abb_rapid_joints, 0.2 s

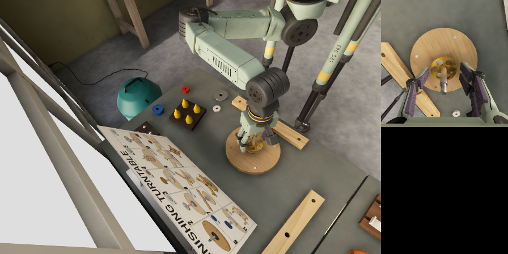R joints 41 101 -80 119 -76 93 16, 614 144 63, 1 0 -100, 90 -44 0, 69. Torso joints 568. Base. Camera 914 292 661, -27 -47 -84, -73 67 -14
MoveAbsJ [40.6,100.7,-80.0,119.1,-76.0,93.3,15.8], vmax, fine, tool0;
g_MoveTo 68.5;
Set_torso [567.7];
Set_base [0.0,0.0,0.0];

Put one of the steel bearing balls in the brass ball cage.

MoveAbsJ [45.9,101.0,-77.5,120.3,-74.4,94.9,12.2], vmax, fine, tool0;
g_MoveTo 28.5;
Set_base [-0.1,0.0,0.0];
